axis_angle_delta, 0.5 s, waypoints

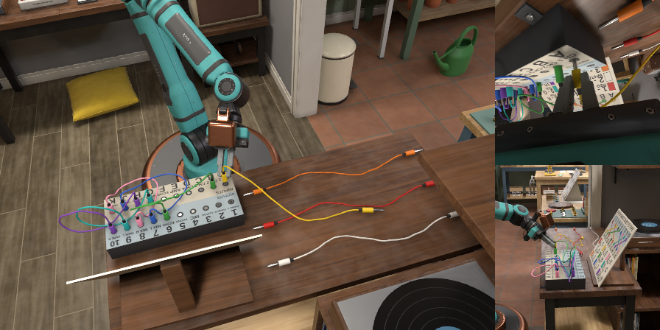R 421 136 887, 81 -8 -58, 10 100 0, 12. Camera 1148 280 1726, -67 -7 -74, -5 100 -6

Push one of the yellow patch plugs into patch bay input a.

position: 0.0 0.0 -2.4; rotation: -0.09 0.99 -0.09 0.3; gripper: 0.0
